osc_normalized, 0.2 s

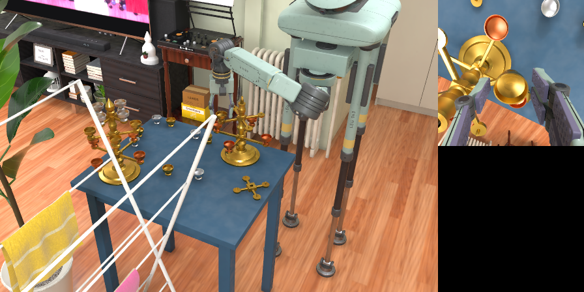R 474 -273 208, 0 0 -100, 51 -86 0, 54. Base. Camera 1770 406 1044, -73 -39 -56, -47 88 0

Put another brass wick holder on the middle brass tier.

[0.051, 0.009, 0.121, 0.000, 0.000, 0.000, 0.11, 0.000, 0.000, 0.000]
